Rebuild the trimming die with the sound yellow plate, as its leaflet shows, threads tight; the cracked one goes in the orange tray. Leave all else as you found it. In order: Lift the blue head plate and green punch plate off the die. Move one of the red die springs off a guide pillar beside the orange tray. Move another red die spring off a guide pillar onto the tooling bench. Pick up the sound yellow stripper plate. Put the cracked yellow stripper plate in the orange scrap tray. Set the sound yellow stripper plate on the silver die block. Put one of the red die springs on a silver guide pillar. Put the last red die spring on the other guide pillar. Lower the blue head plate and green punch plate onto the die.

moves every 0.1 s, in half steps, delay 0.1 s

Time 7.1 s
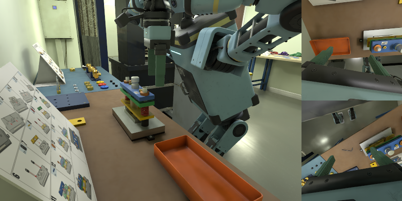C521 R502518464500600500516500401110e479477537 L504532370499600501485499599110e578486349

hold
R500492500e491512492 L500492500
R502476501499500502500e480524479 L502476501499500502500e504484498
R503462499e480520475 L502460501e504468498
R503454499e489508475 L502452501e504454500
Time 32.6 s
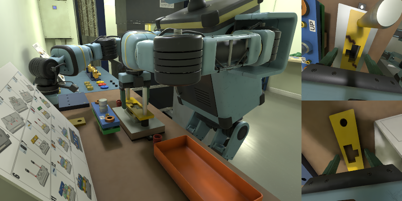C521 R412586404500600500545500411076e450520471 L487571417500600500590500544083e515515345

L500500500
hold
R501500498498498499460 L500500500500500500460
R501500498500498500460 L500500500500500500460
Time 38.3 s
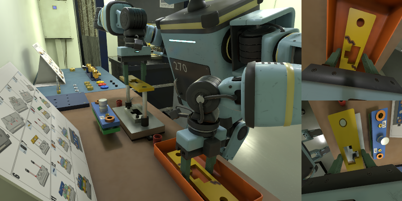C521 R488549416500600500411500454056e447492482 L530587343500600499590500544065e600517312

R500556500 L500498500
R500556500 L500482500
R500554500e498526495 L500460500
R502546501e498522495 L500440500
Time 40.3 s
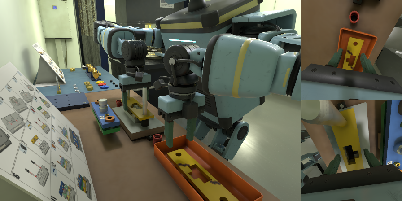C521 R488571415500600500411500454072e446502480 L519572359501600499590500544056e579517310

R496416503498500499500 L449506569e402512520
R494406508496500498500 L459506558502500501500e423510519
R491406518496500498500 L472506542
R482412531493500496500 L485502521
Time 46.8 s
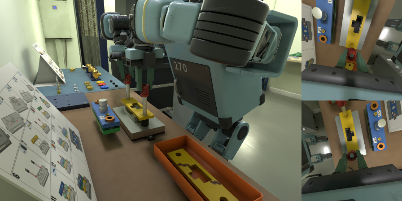C521 R478549434516594469411500455028e444502523 L496551398499600501590500545028e531503328

R500566500e499530502 L501564498e500530496
R500560500e498526504 L499558497
R502550501e499524502 L500550500
R502534501 L500534500
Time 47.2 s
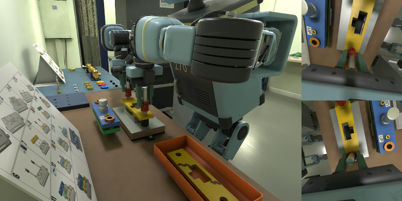C521 R479561434516594469411500455028e443507523 L496562398499600501590500545028e531508328

R499516502 L500518500
hold
R499506502500500500500
hold
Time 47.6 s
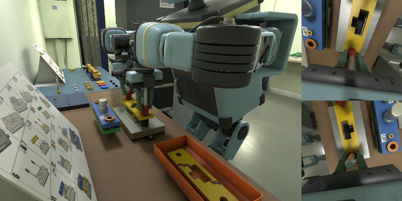C521 R479563434516594469411500455028e443509524 L496565398499600501590500544028e531510328

hold
R500506500502500501522 L500506500500500500522
hold
hold
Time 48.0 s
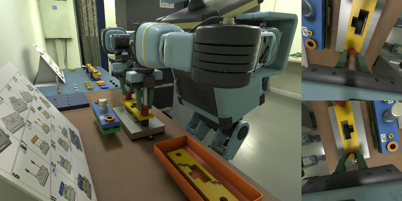C521 R479563434515594469411499455028e443509524 L496565398500600501590500545036e531510328

hold
hold
hold
hold
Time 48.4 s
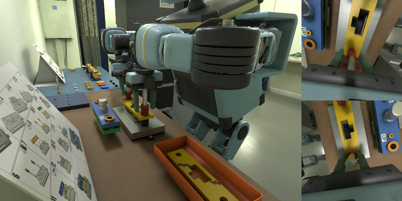C521 R479564434515594469411500455040e443510524 L496566398499600501590500544050e531511328

hold
R500490500 L500492500
R500476500 L500478500
R498454499 L500454500
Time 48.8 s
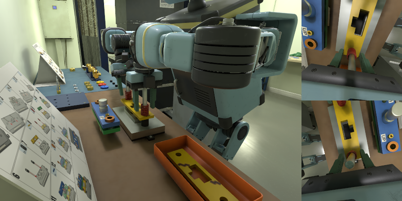C521 R479563434515594469411499455050e443509523 L496564398499600502590500544050e531510328

R498430499 L501428498
R498412499 L499412497
R496404498e504448500 L497406496
R491406495e505450498 L495408493
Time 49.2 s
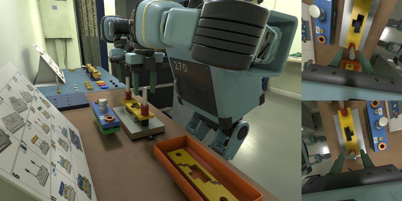C521 R478547434515594469411499455050e444503524 L496548398499600501590500545050e531503328

R487410495e506456496 L492412485
R479428492501500498532e505468496 L485432477500500500532
R471460487 L482464469
R460498482 L474500462
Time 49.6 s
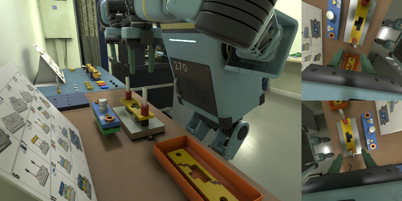C521 R475529432516594469411500455065e445493523 L493531394499600501589500545059e533493328

R452534480 L463534459
R447558475 L452556462498500499500
R446568470 L443566471
R446570466 L435568483498500499500e476530512
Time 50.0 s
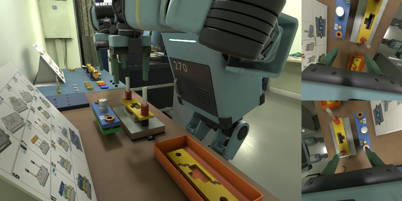C521 R464537427516594469411500455082e444497520 L485539386500600501590500545082e534498326

R447570464e492530471 L432566492e469526520
R452562467 L437556500
R463548472 L450544501
R475534483 L468532502
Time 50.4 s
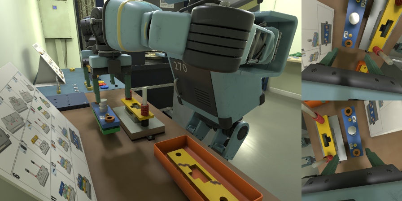C521 R453551420516594469411501455082e442504515 L471552384501600500590499545082e528504330

L486512502
R498502499
hold
hold
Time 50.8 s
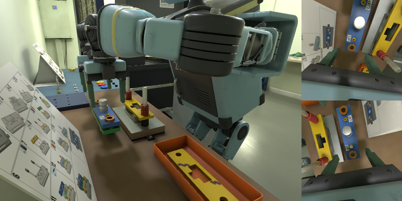C521 R451554418516594469411500455082e442507513 L468555384500600500590500545082e525507332

R500526500 L499528502
R501552498 L499556502
R503572499502502501500 L500574500
R503574499 L498578499
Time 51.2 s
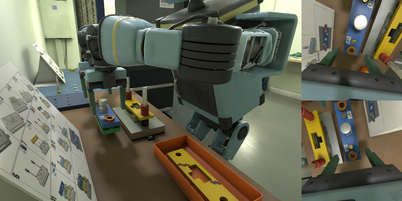C521 R451562418516594469411500455082e442510513 L468563385500600500590500545082e525510332

R502568501 L500570500498502499500e499530502
R500552500 L500554500e499518502
R500528500 L500528500499500502500
hold
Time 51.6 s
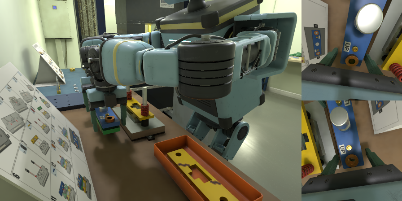C521 R452575418515594470410500456082e442517512 L468577385500600499590500544082e525516333

L500500500
hold
R500500500500500500460 L499500502500500500460
R500500500500500500460 L500500500500500500460
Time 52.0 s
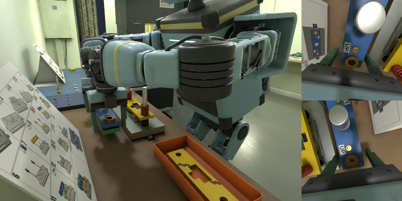C521 R452575418515594469410500456082e442517512 L468577385500600499590501544082e525517332

R500500500500500500460 L500500500500500500460
R500500500500500500460 L500500500500500500460
R500500500500500500490 L500500500500500500490
R500500500500500500490 L500500500500500500490
R500500500500500500490 L500500500500500500490
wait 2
L500498500
R500496500 L500496500
R500486500 L500486500
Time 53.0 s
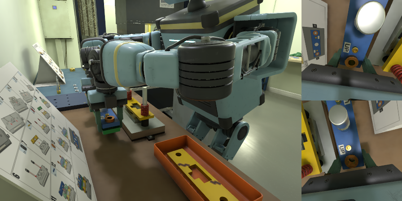C521 R452575418515594469410500456056e442517512 L468577385500600499590500544056e525517332

R502468501 L500468500
R502434501e499462502 L502434501
R505400503e499444502 L505400503
R514380507e502444505 L513378509
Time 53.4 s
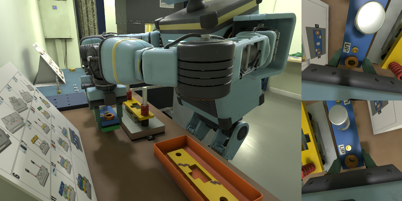C521 R451570418515594470410500456056e442514512 L468572384500600500590500544056e525515332

R522384514e503450508 L522382514500500500500
R532392516e504450513 L533392519
R546408524e505456516 L545408525
R563420530e507458522 L561420534
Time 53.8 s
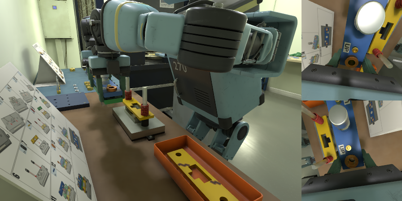C521 R456548420515594470411500455056e442503514 L472550387500600500590500544056e526503332

R576438536e508466524 L576438541
R581454539e508472524 L580456545
R578468537e507476522 L575470543
R558492527e503492515 L555494533
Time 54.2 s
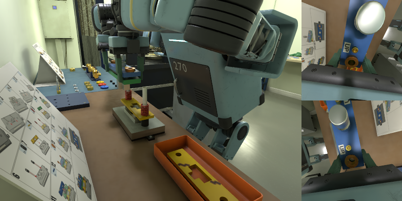C521 R470536428514594470411499455056e444496519 L487538394500600499590500544056e529496330

R537508516e501504507 L534508522
R515508505e500504504 L515508510
hold
R501490498498500499500
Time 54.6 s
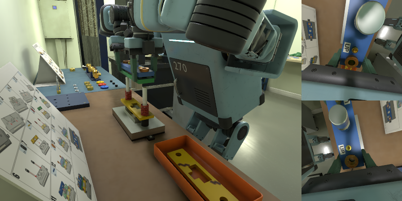C521 R479538432515594470411500455056e444496521 L496540398500600500590500544056e530496330

hold
R503492499 L500492504
R504504497 L501504503
R506516496 L504516502
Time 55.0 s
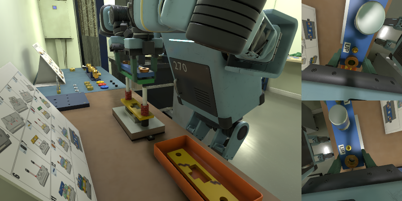C521 R479538432515594470411500455056e444497521 L496540398500600499590500544056e530497330

R505514498 L504514502
R503504499 L500504504
R503500499e499502502 L500500504
R503500499e499502502 L500500504
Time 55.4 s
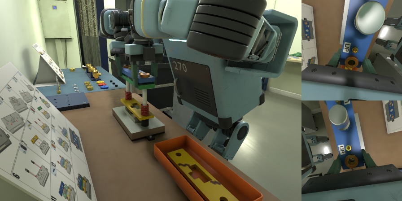C521 R479542432515594470411500455056e444498521 L496544398500600500590500544056e530499329

L500496504
hold
R503490499
hold
R503494499 L500494504
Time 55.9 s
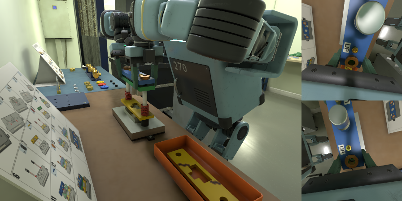C521 R480544432515594470411500455056e444499521 L496545398501600500590500544056e530500329

R501508498e499506502 L498508504
R501524498e498512504 L498524504
R501530498e498520499 L498530504500498500500
R501530498498498499500e498518504 L500530504
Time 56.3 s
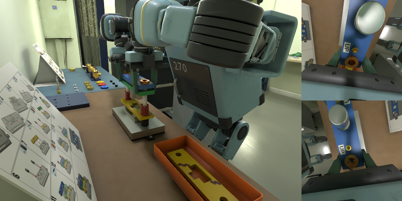C521 R479549432515594470411500455056e443501521 L496550398501600500590500544056e530502329

R503528499e499514502 L500528504
R504522500e499514502 L500524504
R504516500e499512502 L498516504
R503510499e500508500 L499510502
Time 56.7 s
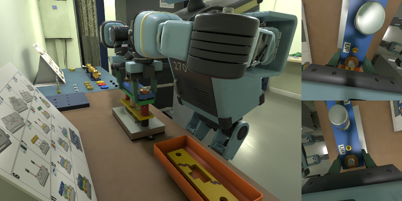C521 R479556432515594470411500455056e443505521 L496558398501600500590500544056e530507329

R503502499e500502500 L498502504
hold
hold
R505506498499500497526 L500508504500500500526
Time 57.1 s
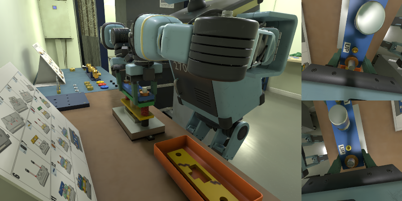C521 R479558432515594470411500455056e443506521 L496559398501600499590500544056e529508329

hold
hold
hold
R499492502 L501492498
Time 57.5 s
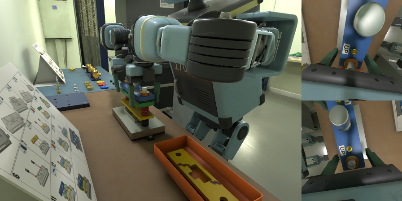C521 R480558432516594469411501455082e443507521 L496560399500600499590500544082e529508329

R499474502 L500474500
R500460500 L500458500
R500452500e503468499 L500452500
R496448507 L504446493
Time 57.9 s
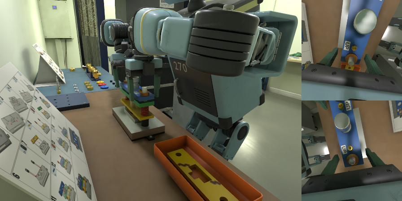C521 R480552432516594470411501455082e443505521 L496554399500600499590500544082e529506329

R490442520 L512440481
R482440536 L521438463
R474440552 L526440448e556468466
R468444562 L532442438
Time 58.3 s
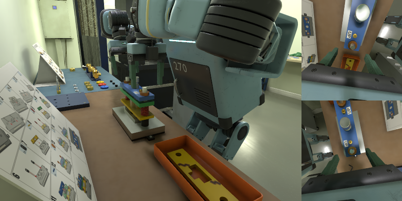C521 R477540438516594470411501455082e445499526 L499541393500600499590500544082e533500327

R467446564 L533446436
R470456559 L530454441e562482471
R476464546 L524464454500500500500e558472478
R485478530 L515476470e542474488
